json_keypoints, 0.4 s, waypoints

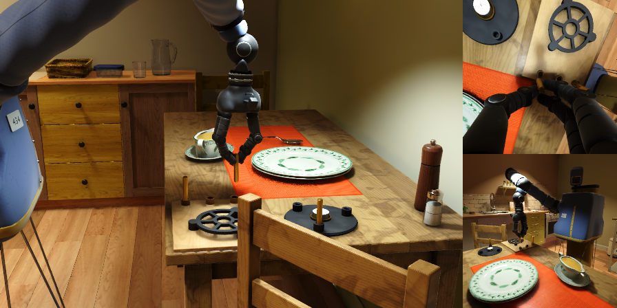R 673 -74 876, -6 -7 -100, -98 -17 7, 0, tips 0 -12 176, 15 14 178, -15 6 176. Base. Camera 430 -1298 1254, 18 94 -29, 98 -18 1
{"arm": {"points": [680.6, -65.9, 995.7, 682.8, -72.2, 875.5, 663.2, -75.7, 877.0], "thumb": [0.0, -11.7, 175.8], "index": [15.2, 14.4, 177.9], "middle": [-15.2, 5.6, 175.7]}, "base": [0.0, 0.0, 0.000]}

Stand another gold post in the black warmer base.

{"arm": {"points": [827.6, -144.8, 998.6, 828.9, -152.6, 878.5, 809.3, -156.0, 880.1], "thumb": [0.0, -6.8, 173.7], "index": [15.2, 7.2, 175.1], "middle": [-15.2, 5.7, 175.8]}}
